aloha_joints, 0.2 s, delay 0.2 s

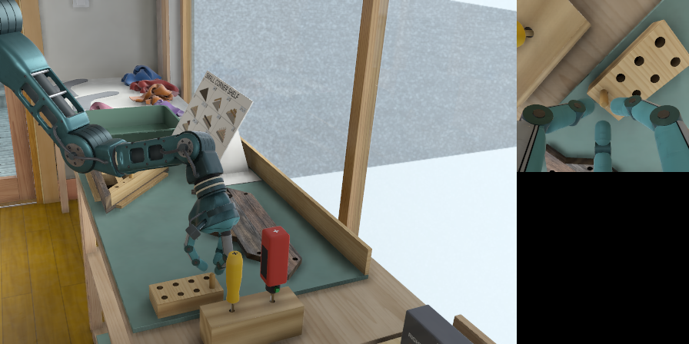R joints 46 37 72 -19 -73 -151, 437 -421 106, 0 1 -100, -25 97 1, 21, tips 0 -19 152, 16 9 152, -16 9 153. Torso joints 728. Base. Camera 99 -1331 725, 39 83 -39, 91 -41 4
[0.806, 0.638, 1.250, -0.332, -1.278, -2.635, 0.14, 0.000, -0.019, 0.152, 0.016, 0.009, 0.152, -0.016, 0.009, 0.153, 0.728, 0.000, 0.000, 0.000]

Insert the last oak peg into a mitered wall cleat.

[0.805, 0.618, 1.194, -0.344, -1.199, -2.605, 0.15, 0.000, -0.019, 0.153, 0.016, 0.010, 0.152, -0.016, 0.009, 0.152, 0.728, 0.000, 0.000, 0.000]
